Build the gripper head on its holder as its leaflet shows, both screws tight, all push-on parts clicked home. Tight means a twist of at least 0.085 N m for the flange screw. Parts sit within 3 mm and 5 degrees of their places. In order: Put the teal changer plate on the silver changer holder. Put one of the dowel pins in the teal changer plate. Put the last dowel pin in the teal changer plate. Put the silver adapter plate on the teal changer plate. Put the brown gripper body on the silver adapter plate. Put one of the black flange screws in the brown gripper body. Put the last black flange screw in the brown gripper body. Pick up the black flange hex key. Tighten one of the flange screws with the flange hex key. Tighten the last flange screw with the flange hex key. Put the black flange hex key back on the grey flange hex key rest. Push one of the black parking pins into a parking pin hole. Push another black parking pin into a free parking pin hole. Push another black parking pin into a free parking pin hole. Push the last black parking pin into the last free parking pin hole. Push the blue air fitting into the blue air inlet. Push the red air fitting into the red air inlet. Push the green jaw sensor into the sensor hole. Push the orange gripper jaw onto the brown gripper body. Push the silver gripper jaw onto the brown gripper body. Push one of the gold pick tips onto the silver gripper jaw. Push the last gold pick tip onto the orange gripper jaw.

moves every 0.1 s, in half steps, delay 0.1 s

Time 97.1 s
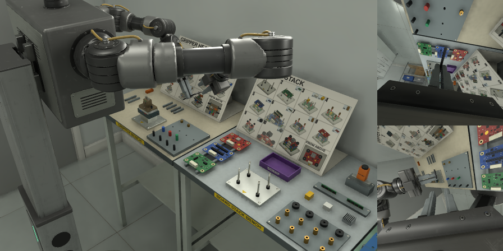C533 R508660559460571557541570441022e544589461 L498680578536578449581501558005e418620641

R497504503 L515470456488502491500
L508484475493500494500
L504494491
hold
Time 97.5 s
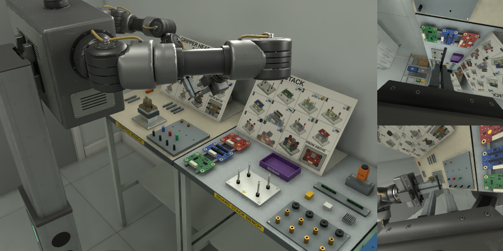C533 R507661560460571558540570442022e544590462 L501673568540571442582501557005e420621639

hold
hold
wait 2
R495506503
R491514510
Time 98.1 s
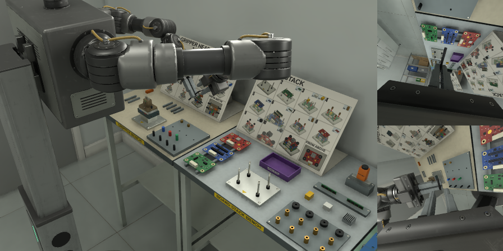C533 R507661560460571558540570441022e544590462 L501673568540571442582500557005e420621639

R486522517502500500500
R483526521
R484528523
R487526521
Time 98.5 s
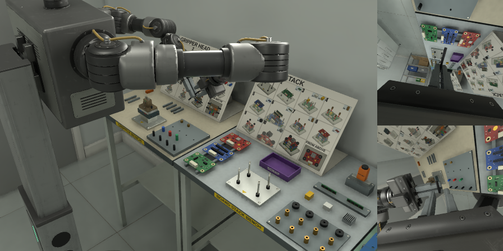C533 R504666564460571558540571442022e544594465 L501673568540571442582500557005e420621639

R488518514e497508522
R494510507
R497502503500500500500
hold
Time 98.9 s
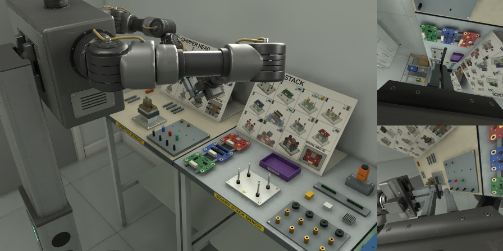C533 R502670567459571558540571442022e543596469 L501673568540571442582500557005e420621639

hold
R500500500500500500478
hold
hold
hold
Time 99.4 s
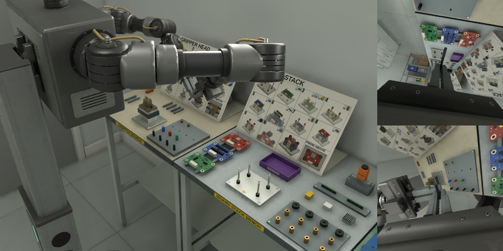C533 R502670567459571558540571442005e543596470 L501673568540571442582500557005e420621639

hold
hold
L500498500500500500517
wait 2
L498500500
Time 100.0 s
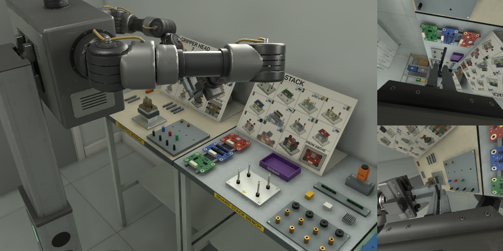C533 R502670567459571558540571442005e543596470 L501673568540571442582500557012e420621639

hold
hold
hold
L494490509
L488478518
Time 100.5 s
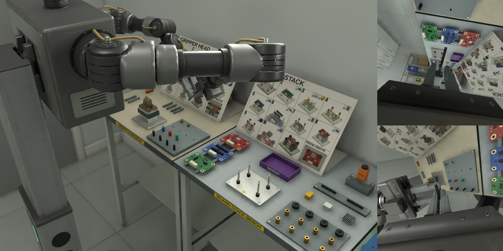C533 R502670567459571558540571442005e543596470 L501673568540571442582501557022e420621639

L478464530
L468460540
L449470549
L431488555
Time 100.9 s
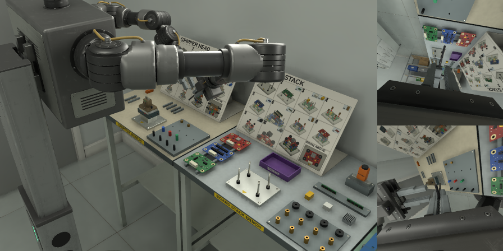C533 R502670567459571558540571442005e543596470 L496666575540571442582500557022e415617643

L418500560
L411504563
L409508562e394484528
L411508563e396480522
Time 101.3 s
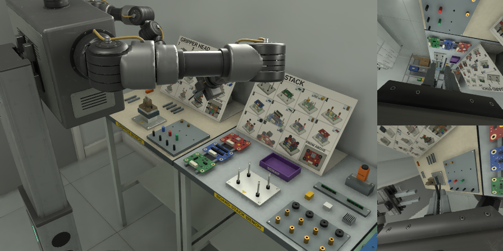C533 R502670567459571558540571442005e543596470 L479666587540571442582500557022e396615650

L411508563e395480516
L409508562e395478510
L411506563
L411506563
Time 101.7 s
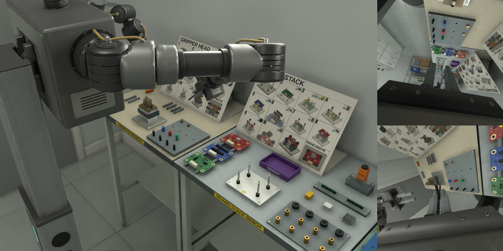C533 R502670567459571558540571442005e543596470 L460667601540571442582500557022e374611654

L409506562
L413506561
L433506548
L455504532
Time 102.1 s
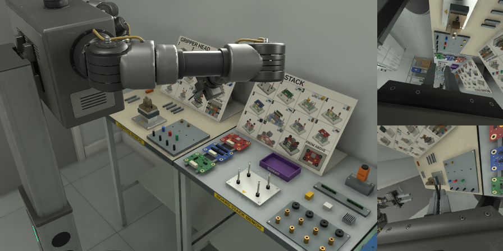C533 R502670567459571558540571442005e543596470 L442668613540571442582500557022e354605652

L480502516
L495502505
hold
hold
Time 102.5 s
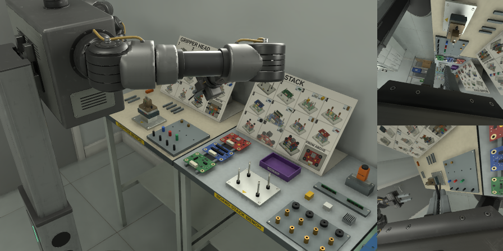C533 R502670567459571558540571442005e543596470 L438669616540571442582500557022e349603651

hold
B500500503
B500500511
B500500523
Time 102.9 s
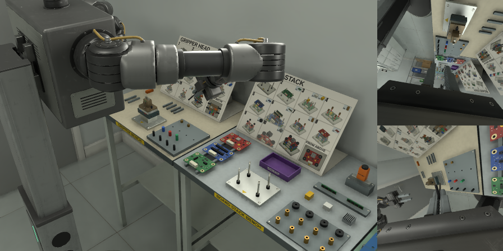C533 R502670567459571558541571442005e543596470 L437669616540571442582500558022e348603651

L498500501 B500500536
R497500503 B500500547
L493500502 B500500556
R495498502 B500500563
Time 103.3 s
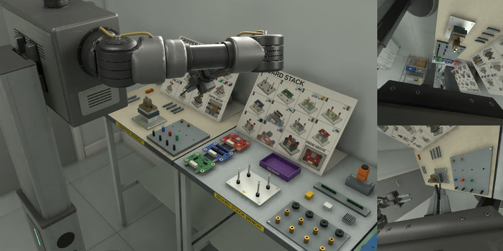C533 R493670579452571552547571447005e545596485 L422669620547571447574501567022e333603645

B500500570
B500500574
B500500577
B500500576
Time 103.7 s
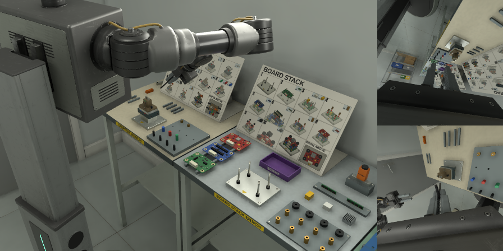C533 R476670595443571543556571457005e545596516 L399669622556571457561501580022e304603628

B500500575
B500500569
B500500564
B500500556
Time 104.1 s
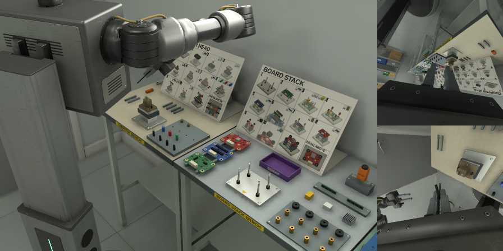C533 R449670612435571527565571472005e537596548 L367669619565571472539501592022e277603604

B500500547
R504500499 B500500537
L503500500 B500500524
B500500513
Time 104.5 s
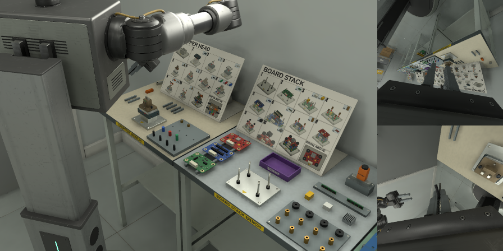C533 R433670617432571518568571481005e528596568 L352669614568571481526500596022e262603585

R504500499 L506498501
hold
hold
hold
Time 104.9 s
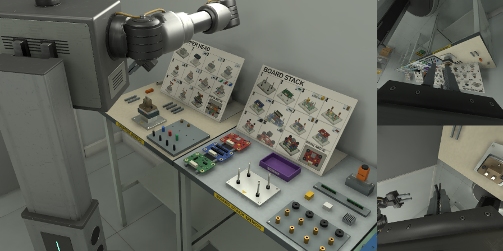C533 R432670618431571517568571482005e526596571 L351669613568571482525500597022e261603582

hold
R503502498508490494500
R509504496515476487500
R514506492523464481500
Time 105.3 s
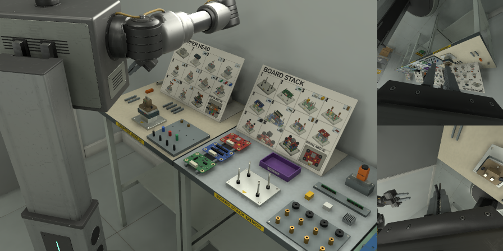C533 R433670617432572517571569488005e526596571 L351669613568571482525500597022e261603582

R517508493529454475500
R520510490538442468500
R523510491543434464500
R526512489540430464500e468442521
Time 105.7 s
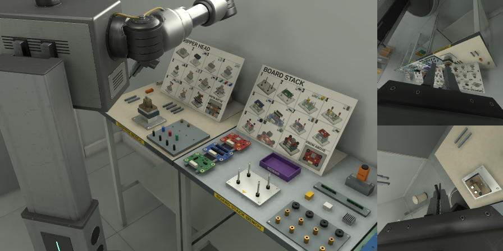C533 R437672616442581512580552530005e523589574 L351669613568571482525500597022e261603582

R529512489538426463500
R529510489534424465500
R527510490530420466500
R529512489527418466500
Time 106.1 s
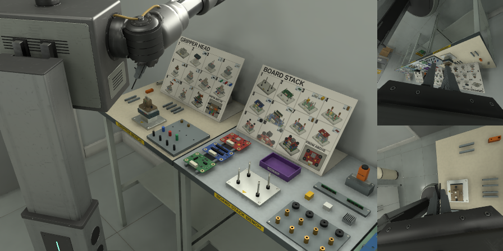C533 R442674614459591508558519579005e516578578 L351669613568571482525500597022e261603582

R527510490524418465500e463474517
R527510490519416469500e464486516
R527510490513414471500e464490516
R529510489509414471500e460490516
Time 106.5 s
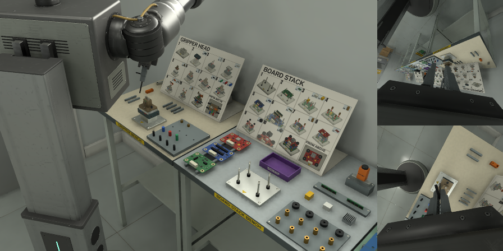C533 R448677612477597504504497600005e508572582 L351669613568571482525500597022e261603582

R528508487505414472500e460494516
R525512490505416472500
R520518493504426475500
R514528495503452483500
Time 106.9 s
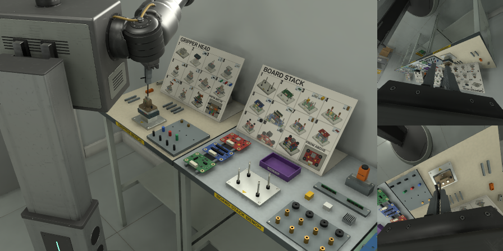C533 R453679610495600500446497584005e499570585 L351669613568571482525500597022e261603582

R508534497
R504532499
R503522500
R502510499
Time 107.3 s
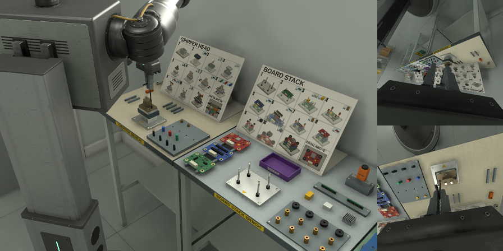C533 R455685609501600500434500575005e494573587 L351669613568571482525500597022e261603582

R499504498
hold
hold
hold
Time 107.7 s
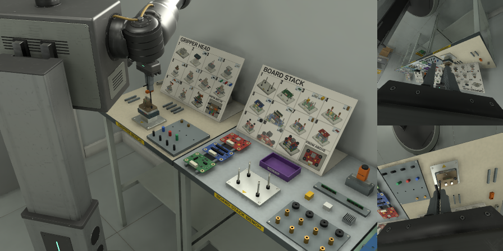C533 R455686609500600500434500576005e494574587 L351669613568571482525500597022e261603582

hold
hold
hold
hold
R500500500
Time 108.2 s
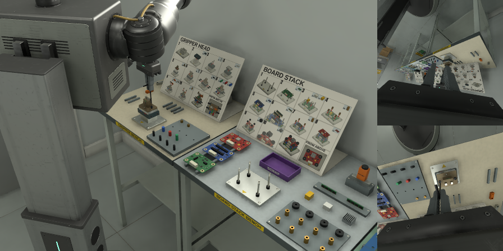C533 R455686609500600500434500576005e494574587 L351669613568571482525500597022e261603582

R502504499
R502506499
R502508499498500501500e512514499
R502508499e512518499
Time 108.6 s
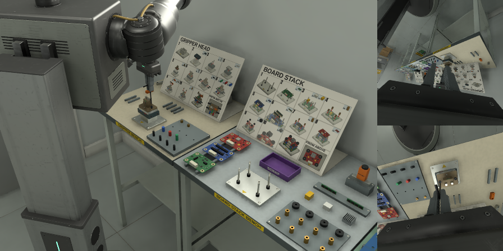C533 R455687609500600500435500576005e494575588 L351669613568571482525500597022e261603582

R502510499e512520499
R499510498e507516500
R500510500
R500510500
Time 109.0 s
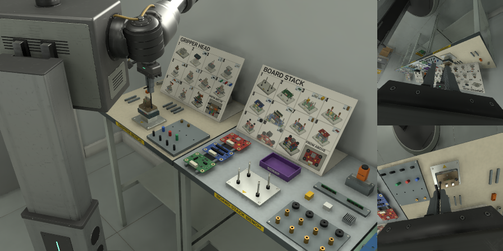C533 R455689609500600499435500576005e496579587 L351669613568571482525500597022e261603582

R500510500
R500510500
R502510499
R500508497
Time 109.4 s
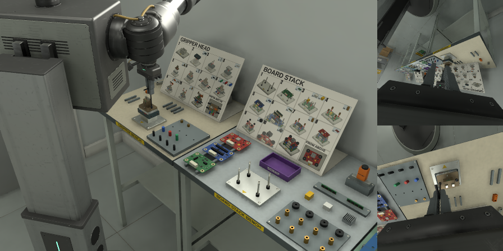C533 R455691609500600499434500576005e496581588 L351669613568571482525500597022e261603582

R500500500
R500500500
hold
hold
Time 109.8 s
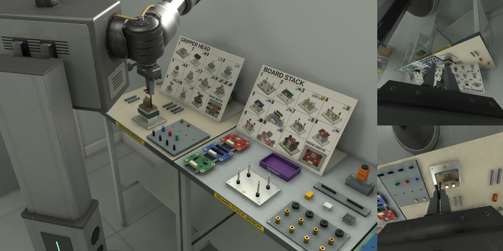C533 R455691609500600500434500576005e496581588 L351669613568571482525500597022e261603582

hold
hold
R500500500500512500500
R500502500500548500500
R502506499501584502500
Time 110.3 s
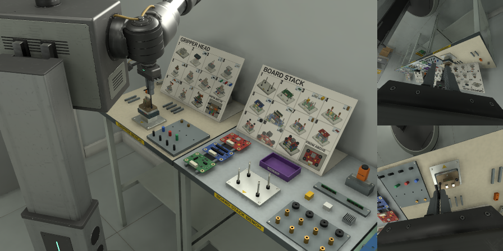C533 R455691609500600499440501580005e496581588 L351669613568571482525500597022e261603582

R500508500501600502500
R499508498501604502500
R500506500500606500500
R500506500500606500500
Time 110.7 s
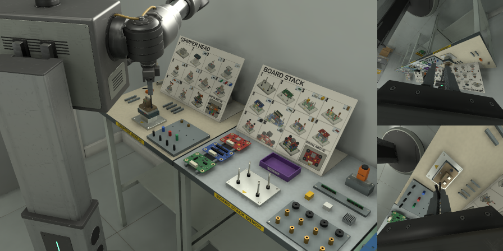C533 R455691609500600500506500600005e499586587 L351669613568571482525500597022e261603582

R498506501500606500500
R500506500501604502500
R500506500501602502500
R500506500501604502500
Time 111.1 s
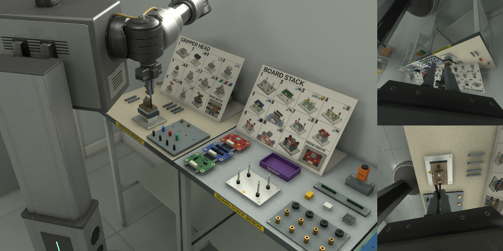C533 R455691609500600500572500569005e502591586 L351669613568571482525500597022e261603582

R500506500500604500500
R500506500500604500500
R500506500500604500500
R502506499501604502500
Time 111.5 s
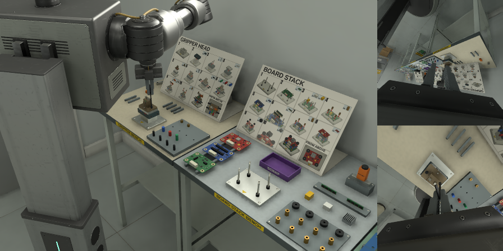C533 R455691609500600500600500502005e504596585 L351669613568571482525500597022e261603582

R502506499501604502500
R500506500500604500500
R501506502498604501500
R500506500500604500500
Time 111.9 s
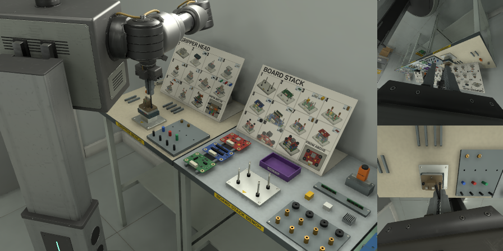C533 R455691609500600500575500434005e505601584 L351669613568571482525500597022e261603582

R500506500500604500500
R500506500500604500500
R501506502498604501500
R501506502498604501500
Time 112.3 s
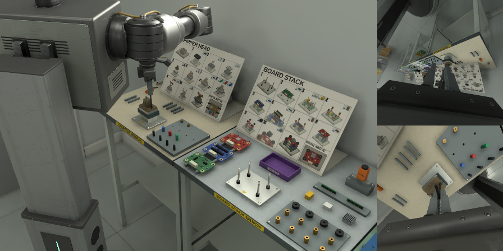C533 R455691609501600500510500401005e505605583 L351669613568571482525500597022e261603582

R500506500500604500500
R500506500500604500500
R502506499501604502500
R502506499501604502500
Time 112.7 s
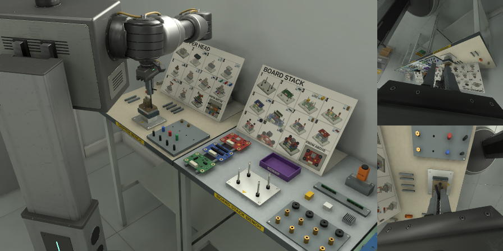C533 R455691609501600500440500420005e505609582 L351669613568571482525500597022e261603582

R500506500500604500500
R500506500498604501500
R500508500500602500500
R500508500500572500500
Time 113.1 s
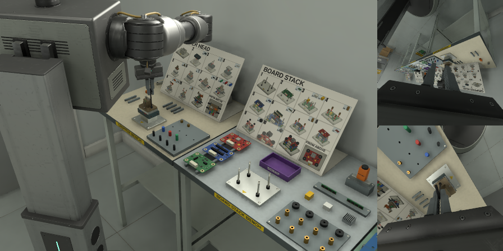C533 R455691609500600500402500480005e505611582 L351669613568571482525500597022e261603582

hold
hold
R502508499501502502500
hold
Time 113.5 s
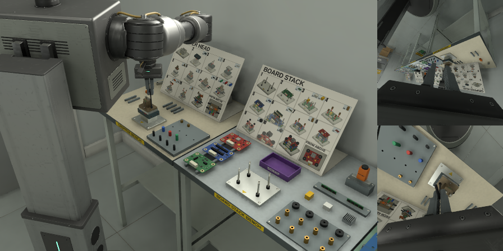C533 R455691609501600500400501503005e505611582 L351669613568571482525500597022e261603582

hold
R500500500500494500500
R501498502498488501500e498488504
R500494500498486501500
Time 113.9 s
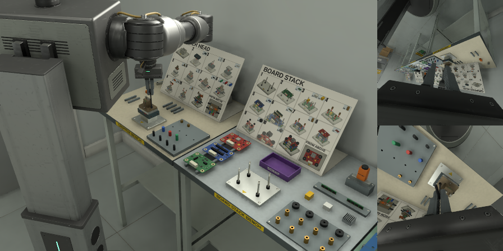C533 R455691609500600500400500501005e506611582 L351669613568571482525500597022e261603582

R500490500500486500500e497476507
R499492498502478499500e497460510
R500494500500462500500e492448513
R500496500500430500500e493450510
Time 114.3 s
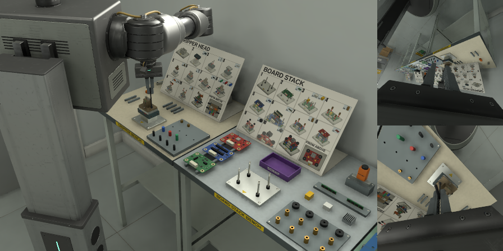C533 R455690609500600500401500487005e506606583 L351669613568571482525500597022e261603582

R500498500500402500500
R499500498500390500500e496472505
R502500499500386500500
R502498499500386500500
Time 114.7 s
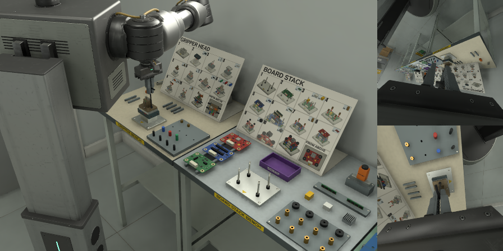C533 R455690609500600500431500427005e504598585 L351669613568571482525500597022e261603582

R500498500500384500500e490474507
R499500498500386500500
R500498500500384500500
R502500499500386500500
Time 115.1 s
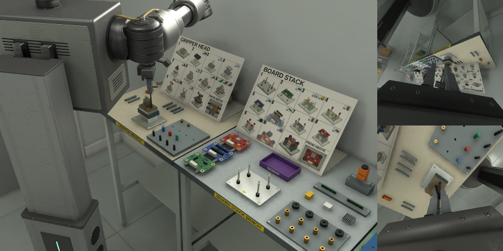C533 R455690609500600500507500400005e503593586 L351669613568571482525500597022e261604582

R502500499500386500500e491474504
R502500499500384500500
R500500500500384500500
R500500500500386500500
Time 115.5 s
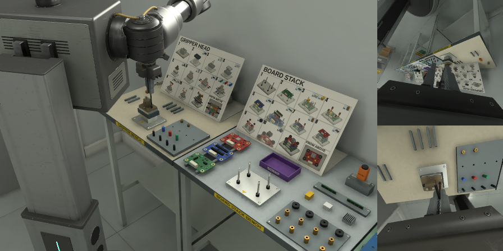C533 R455690609500600500579500438005e501588586 L351669613568571482525501597022e261603582

R500498500500386500500e488470504
R500500500500384500500
R500500500500386500500
R500500500500386500500
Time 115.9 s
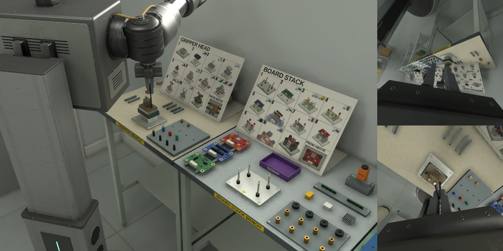C533 R455690609500600500599500515005e498583587 L351669613568571482525500597022e261603582

R502498499500384500500e502490499
R500500500500384500500
R503500500500386500500e506504498
R500500500500384500500
